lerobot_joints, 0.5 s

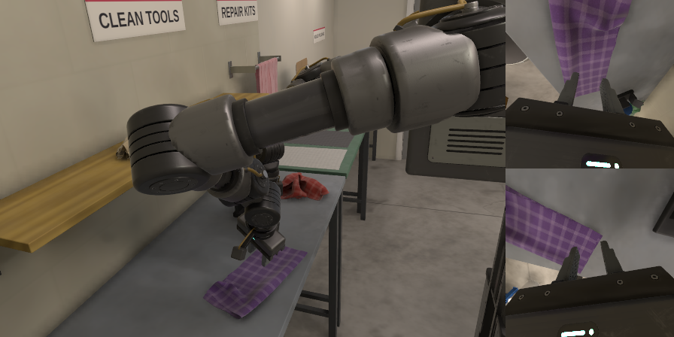R joints 68 19 -96 88 -68 -19 -51, 494 -106 86, 3 13 -99, 44 -89 -10, 38. L joints 79 22 -125 111 -27 -34 46, 445 69 97, 26 -37 -89, 85 -35 39, 38. Torso joints 941. Base. Camera 128 759 637, 38 -84 -38, -92 -38 -8
{"right_j1.pos": 68.4, "right_j2.pos": 19.3, "right_j3.pos": -95.7, "right_j4.pos": 87.9, "right_j5.pos": -68.3, "right_j6.pos": -18.6, "right_j7.pos": -51.3, "right_grip.pos": 34, "left_j1.pos": 78.6, "left_j2.pos": 22.1, "left_j3.pos": -125.0, "left_j4.pos": 110.8, "left_j5.pos": -27.3, "left_j6.pos": -33.7, "left_j7.pos": 45.7, "left_grip.pos": 34, "t1.pos": 940.6, "forward.pos": 0.0, "left.pos": 0.0, "turn_left.pos": 0.0}

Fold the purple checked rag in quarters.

{"right_j1.pos": 67.3, "right_j2.pos": 18.8, "right_j3.pos": -94.8, "right_j4.pos": 86.1, "right_j5.pos": -69.0, "right_j6.pos": -19.1, "right_j7.pos": -44.6, "right_grip.pos": 34, "left_j1.pos": 76.0, "left_j2.pos": 15.4, "left_j3.pos": -125.1, "left_j4.pos": 112.0, "left_j5.pos": -30.5, "left_j6.pos": -44.8, "left_j7.pos": 31.9, "left_grip.pos": 34, "t1.pos": 941.8, "forward.pos": 0.0, "left.pos": 0.0, "turn_left.pos": 0.0}
